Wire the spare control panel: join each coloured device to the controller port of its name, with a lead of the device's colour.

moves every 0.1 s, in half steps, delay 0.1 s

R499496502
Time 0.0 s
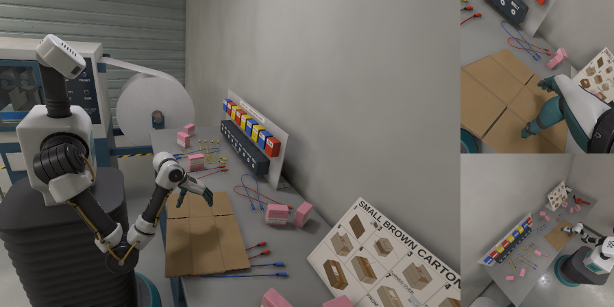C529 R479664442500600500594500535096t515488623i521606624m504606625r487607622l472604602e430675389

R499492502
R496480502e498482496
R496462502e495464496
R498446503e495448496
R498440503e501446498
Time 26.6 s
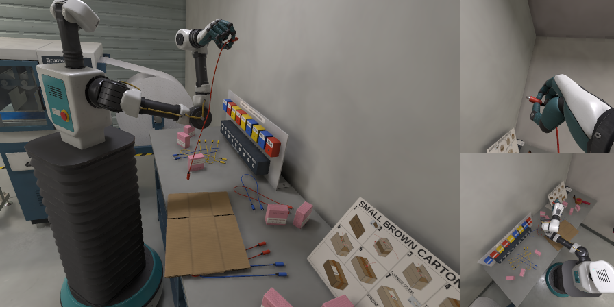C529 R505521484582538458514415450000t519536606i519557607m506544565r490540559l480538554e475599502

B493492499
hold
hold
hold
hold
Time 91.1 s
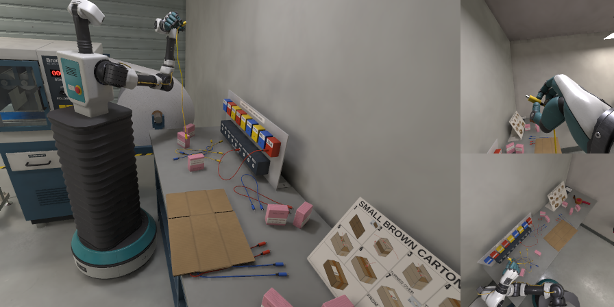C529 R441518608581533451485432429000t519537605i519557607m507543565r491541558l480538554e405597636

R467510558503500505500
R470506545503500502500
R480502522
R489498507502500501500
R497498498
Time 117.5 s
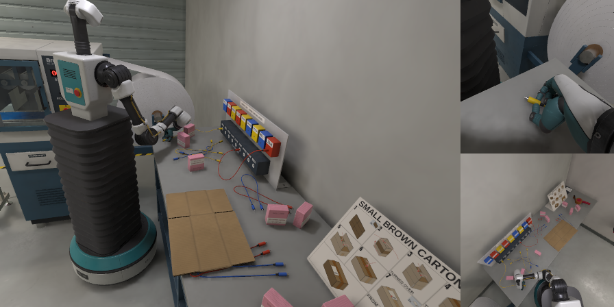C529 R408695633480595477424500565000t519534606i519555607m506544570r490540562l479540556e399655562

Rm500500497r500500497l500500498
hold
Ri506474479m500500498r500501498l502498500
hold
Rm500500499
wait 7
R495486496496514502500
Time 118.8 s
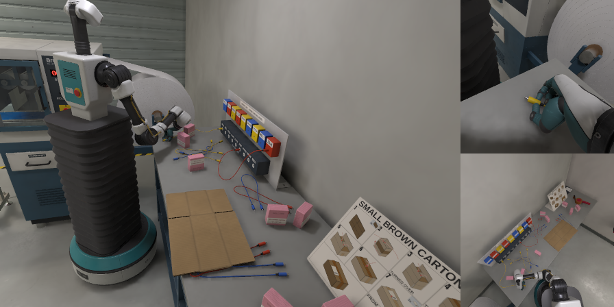C529 R408695633480595477424500565000t519535606i519555608m506544565r490541558l480538554e399655562

R494466498493528505500
R503436515494538508500
R514414537494540511500
R524402554494536511500
R529402563495530509500
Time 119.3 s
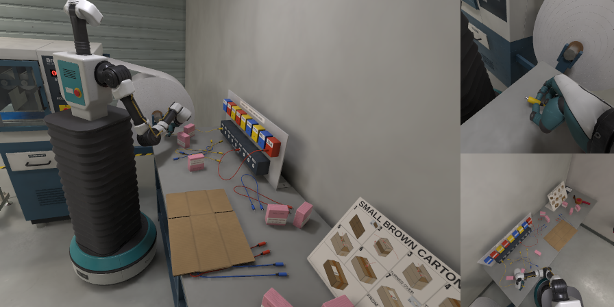C529 R409684636470593478442500581000t519535606i519555608m506544565r490541558l480538554e405653558

R534402567497526508500
R534402567497526508500
R533402564497526508500
R533402562497526508500
R534402560497528508500
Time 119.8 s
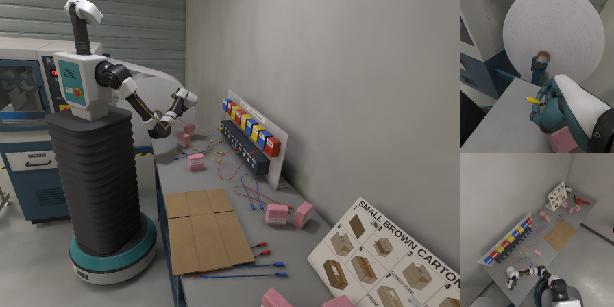C529 R417660652458589484463500593000t519535606i519555608m506544565r490541558l480538554e415646572

R534400560497530510500
R533398559497530510500
R532398556497532510500
R533394552496534512500
R537396544496536512500
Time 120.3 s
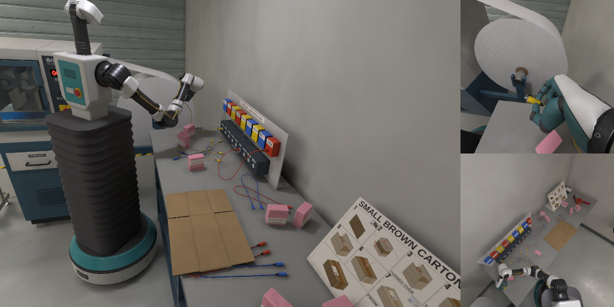C529 R426634668448585493489501599000t519535606i519555608m506544565r490541558l480538554e422635588

R541392535495540513500
R546394523493544515500
R550394504490548515500
R556398483489552517500
R560408458488554519500
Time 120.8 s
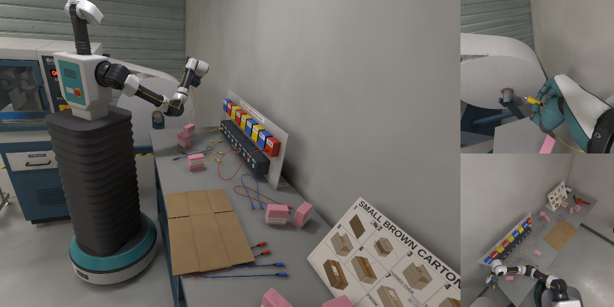C529 R437608677438577510524508597000t519535606i519555608m506544565r490541558l480538554e429622597

R563420435485554519500
R563436417484552518500
R560452407484552518500
R558470403482554516500
R556486406480554515500
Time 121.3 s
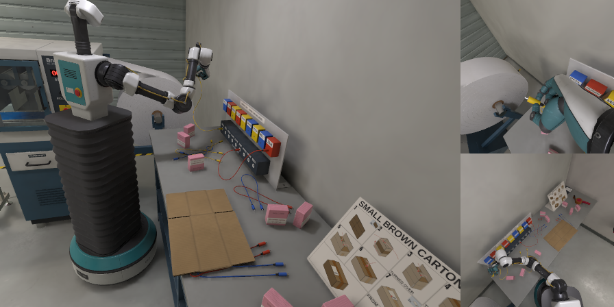C529 R454590661436570531563526573000t519535606i519555608m506544565r490541558l480538554e443611580

R556506422481554518500
R556528442482554519500
R555548462482554519500
R554560476482556519500
R552572485485556519500
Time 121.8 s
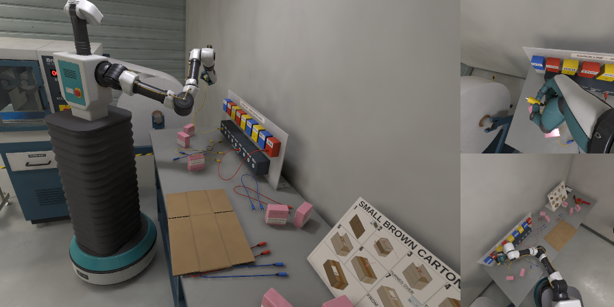C529 R469594643444567549583546531000t519535606i519555608m506544565r490541558l480538554e450602554

R551580487488558519500
R551586487488558519500
R548586487488556519500
R544590489491558518500
R540588491492558517500
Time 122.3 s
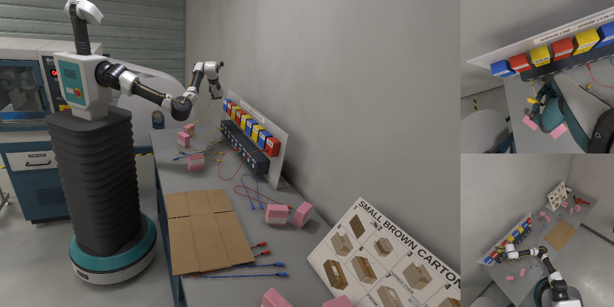C529 R484615640462565566577562483000t519535606i519555608m506544565r490541558l480538554e447608550

R540586491492558517500
R539582492494558518500
R538574497495558516500
R537564498495558516500
R533546503496554515500
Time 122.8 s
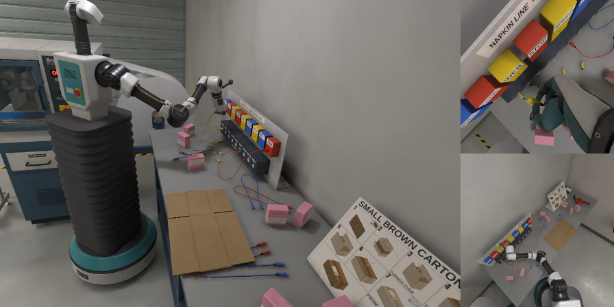C529 R496637638488565575548570447000t519535606i519555608m506544565r490541558l480538554e441620558

R528526507497546510500
R521512509497534508500
R514506508498526506500
hold
R500498500500506500500
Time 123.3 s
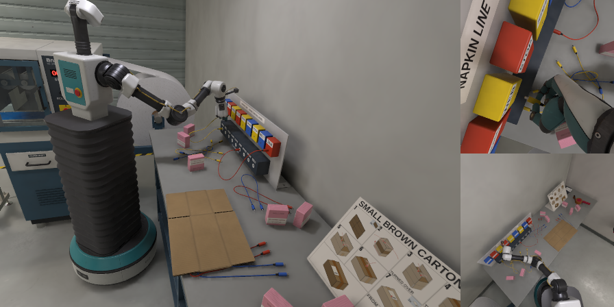C529 R504645640509567574518572433000t519535606i519555608m506544565r490541558l480538554e438624572

R497494498
hold
R496496499
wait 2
R496494499
hold
